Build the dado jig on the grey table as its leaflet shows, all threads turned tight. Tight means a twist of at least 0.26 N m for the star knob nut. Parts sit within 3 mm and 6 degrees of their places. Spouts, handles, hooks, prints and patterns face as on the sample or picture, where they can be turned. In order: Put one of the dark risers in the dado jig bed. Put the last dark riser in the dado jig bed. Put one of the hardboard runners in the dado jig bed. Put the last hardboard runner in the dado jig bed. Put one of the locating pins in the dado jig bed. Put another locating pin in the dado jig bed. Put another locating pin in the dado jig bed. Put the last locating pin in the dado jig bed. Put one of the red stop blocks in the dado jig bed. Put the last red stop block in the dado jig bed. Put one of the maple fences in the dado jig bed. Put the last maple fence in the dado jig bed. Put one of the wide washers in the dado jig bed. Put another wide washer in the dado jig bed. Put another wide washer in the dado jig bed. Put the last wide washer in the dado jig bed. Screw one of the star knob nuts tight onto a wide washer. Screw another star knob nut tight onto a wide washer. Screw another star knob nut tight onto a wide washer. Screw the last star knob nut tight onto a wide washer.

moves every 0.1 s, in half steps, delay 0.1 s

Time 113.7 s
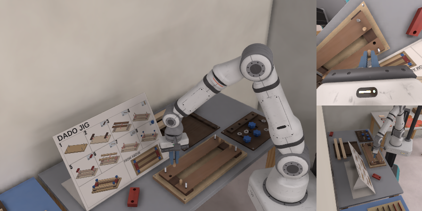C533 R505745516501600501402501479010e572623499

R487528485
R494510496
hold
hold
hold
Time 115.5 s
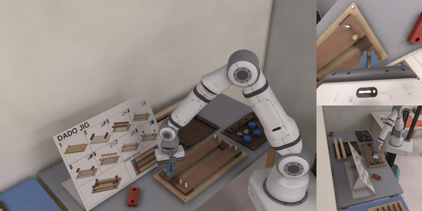C533 R503756513501600500402501478010e562628499

R500512500
hold
hold
R498500500
hold
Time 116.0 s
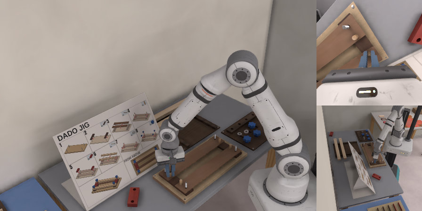C533 R503757513500600500402500478010e561628499

hold
hold
R500500500500500500540
hold
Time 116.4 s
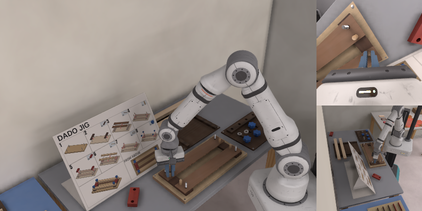C533 R502757513501600500402501479010e561628499

hold
hold
hold
hold
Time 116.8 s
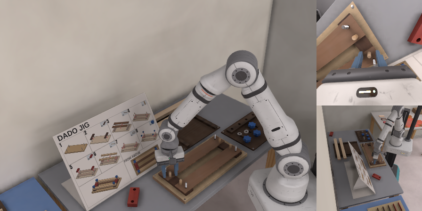C533 R502757513501600500402501479043e561628499

hold
hold
hold
R502488500
R500474500
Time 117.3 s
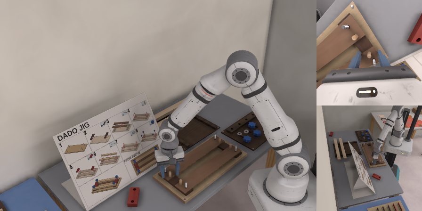C533 R502757513501600500402501479050e561628499

R492452494500502500500
R479438487500506502500
R453448472500510500500
R432470459500514500500
